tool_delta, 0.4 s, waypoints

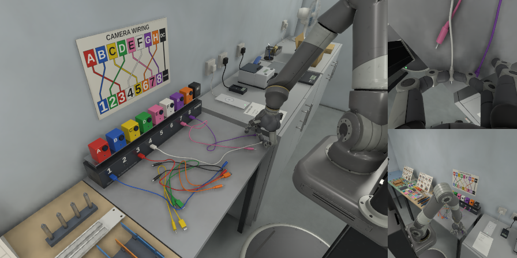R 333 698 833, -1 100 5, -33 -6 94, 5, tips 0 -17 158, 30 97 175, 0 11 161, -30 94 176. Base. Camera 1558, 0 60 80, 100 -1 0

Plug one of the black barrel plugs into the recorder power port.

R500500504503499500516t500494500i500521488m500511500r500520489 B500500500
